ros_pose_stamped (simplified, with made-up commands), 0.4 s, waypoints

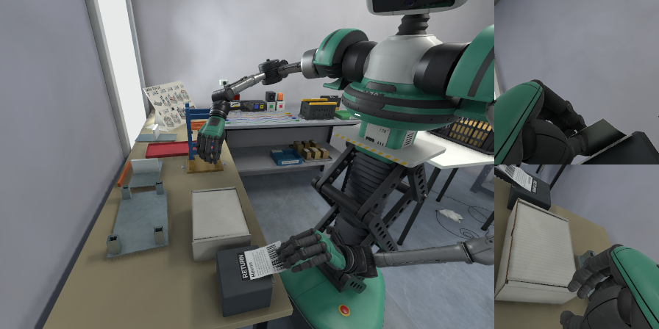R 498 -236 161, 9 11 -99, 65 75 14, 23, tips 15 28 124, 21 66 125, 4 65 125, -13 66 121, -28 69 109. L 488 142 94, 93 -27 -24, -23 6 -97, 0, tips 15 -42 123, 21 -52 125, 3 -52 126, -12 -48 121, -28 -49 110. Base. Camera 736 395 501, -44 -77 -47, -88 48 4
right_pose: {position: {x: 0.4982, y: -0.2357, z: 0.1613}, orientation: {x: 0.350, y: 0.934, z: 0.065, w: 0.023}}
right_gripper: {position: 0.0232}
right_thumb: {thumb_x: 0.0148, thumb_y: 0.0275, thumb_z: 0.1239}
right_index: {index_x: 0.0208, index_y: 0.0659, index_z: 0.1252}
right_middle: {middle_x: 0.0042, middle_y: 0.0654, middle_z: 0.1254}
right_ring: {ring_x: -0.0128, ring_y: 0.0661, ring_z: 0.1213}
right_little: {little_x: -0.0276, little_y: 0.0687, little_z: 0.1091}
left_pose: {position: {x: 0.4885, y: 0.1424, z: 0.0937}, orientation: {x: -0.475, y: 0.627, z: -0.494, w: 0.370}}
left_gripper: {position: 0.0000}
left_thumb: {thumb_x: 0.0152, thumb_y: -0.0425, thumb_z: 0.1232}
left_index: {index_x: 0.0213, index_y: -0.0521, index_z: 0.1251}
left_middle: {middle_x: 0.0034, middle_y: -0.0524, middle_z: 0.1257}
left_ring: {ring_x: -0.0124, ring_y: -0.0478, ring_z: 0.1206}
left_little: {little_x: -0.0277, little_y: -0.0495, little_z: 0.1096}
base: {forward: 0.0000, left: 0.0000, turn_left: 0.000}

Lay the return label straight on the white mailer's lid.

right_pose: {position: {x: 0.4989, y: -0.2370, z: 0.1605}, orientation: {x: 0.350, y: 0.934, z: 0.065, w: 0.023}}
right_gripper: {position: 0.0230}
right_thumb: {thumb_x: 0.0154, thumb_y: 0.0279, thumb_z: 0.1241}
right_index: {index_x: 0.0208, index_y: 0.0658, index_z: 0.1252}
right_middle: {middle_x: 0.0042, middle_y: 0.0657, middle_z: 0.1254}
right_ring: {ring_x: -0.0128, ring_y: 0.0660, ring_z: 0.1213}
right_little: {little_x: -0.0274, little_y: 0.0689, little_z: 0.1090}
left_pose: {position: {x: 0.4864, y: 0.1441, z: 0.1367}, orientation: {x: -0.475, y: 0.627, z: -0.495, w: 0.370}}
left_thumb: {thumb_x: 0.0163, thumb_y: -0.0524, thumb_z: 0.1192}
left_index: {index_x: 0.0206, index_y: -0.0430, index_z: 0.1221}
left_middle: {middle_x: 0.0045, middle_y: -0.0463, middle_z: 0.1227}
left_ring: {ring_x: -0.0123, ring_y: -0.0480, ring_z: 0.1205}
left_little: {little_x: -0.0276, little_y: -0.0494, little_z: 0.1096}
